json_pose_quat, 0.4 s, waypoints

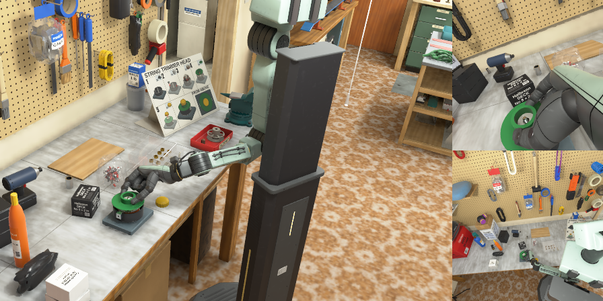R 127 492 101, -11 81 -58, 99 12 -1, 26, tips 20 25 149, 20 86 150, 8 54 76, -14 52 68. Base. Camera -1136 1157 1128, 66 -56 -50, -60 -80 10
{"arm": {"position": [0.127, 0.492, 0.101], "rotation": [0.347, -0.591, -0.664, -0.299], "gripper": 0.026, "thumb": [0.020, 0.025, 0.149], "index": [0.020, 0.086, 0.150], "middle": [0.008, 0.054, 0.076], "ring": [-0.014, 0.052, 0.068]}, "base": [0.000, 0.000, 0.000]}

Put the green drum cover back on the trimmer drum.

{"arm": {"position": [0.127, 0.492, 0.090], "gripper": 0.011, "thumb": [0.021, 0.044, 0.145], "index": [0.022, 0.069, 0.146]}}
